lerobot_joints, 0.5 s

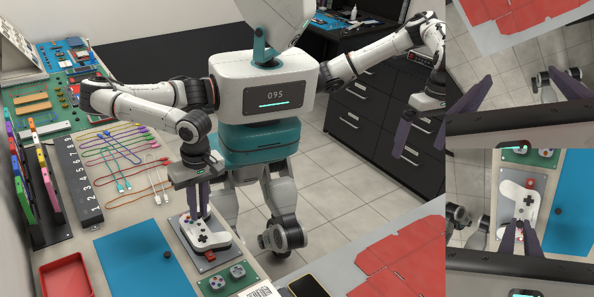R joints 131 62 -119 112 -71 90 33, 406 -307 82, 1 0 -100, 22 -98 0, 16. L joints -30 132 44 97 126 -91 33, 429 313 175, 0 0 -100, 0 -100 0, 128. Torso joints 209. Base. Camera 1082 -444 766, -78 23 -57, 28 96 0
{"right_j1.pos": 130.6, "right_j2.pos": 61.8, "right_j3.pos": -119.2, "right_j4.pos": 111.7, "right_j5.pos": -70.8, "right_j6.pos": 90.2, "right_j7.pos": 32.5, "right_grip.pos": 13, "left_j1.pos": -29.6, "left_j2.pos": 131.7, "left_j3.pos": 44.0, "left_j4.pos": 96.7, "left_j5.pos": 125.9, "left_j6.pos": -91.5, "left_j7.pos": 33.2, "left_grip.pos": 100, "t1.pos": 208.7, "forward.pos": 0.0, "left.pos": 0.0, "turn_left.pos": 0.0}

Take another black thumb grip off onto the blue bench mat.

{"right_j1.pos": 131.8, "right_j2.pos": 62.4, "right_j3.pos": -118.2, "right_j4.pos": 109.8, "right_j5.pos": -69.9, "right_j6.pos": 92.9, "right_j7.pos": 30.6, "right_grip.pos": 0, "left_j1.pos": -29.6, "left_j2.pos": 131.8, "left_j3.pos": 44.0, "left_j4.pos": 96.7, "left_j5.pos": 125.9, "left_j6.pos": -91.5, "left_j7.pos": 33.2, "left_grip.pos": 100, "t1.pos": 208.6, "forward.pos": -0.1, "left.pos": 0.0, "turn_left.pos": 0.0}
